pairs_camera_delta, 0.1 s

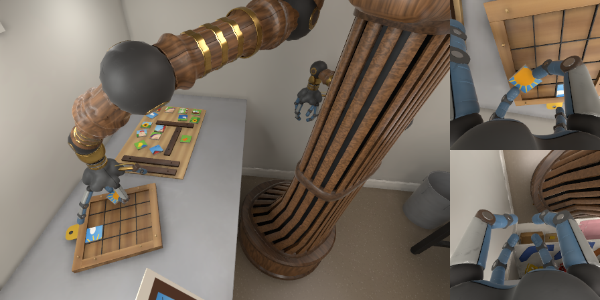R 463 -201 1308, -2 72 70, -83 37 -41, 50, tips 0 -35 178, 35 0 179, 0 35 179, -35 0 179. L -414 172 845, -2 71 70, 81 42 -40, 45, tips 0 33 163, 136 0 165, 0 -31 163, -136 0 165. Base. Camera 785, 2 -71 -70

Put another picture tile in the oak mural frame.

R: position x=+0 y=-1 z=-1 grip=-1 thumb thumb_x=+0 thumb_y=+0 thumb_z=+0 index index_x=+0 index_y=+0 index_z=+0 middle middle_x=+0 middle_y=+0 middle_z=+0 ring ring_x=+0 ring_y=+0 ring_z=+0 | L: position x=-9 y=+45 z=-48 rotation rx=+0.0 ry=-12.4 rz=-12.3 grip=-3 thumb thumb_x=+0 thumb_y=-1 thumb_z=-1 index index_x=+0 index_y=+0 index_z=+0 middle middle_x=+0 middle_y=+2 middle_z=-1 ring ring_x=+0 ring_y=+0 ring_z=+0 | base forward=+0 left=+0 turn_left=+0.0
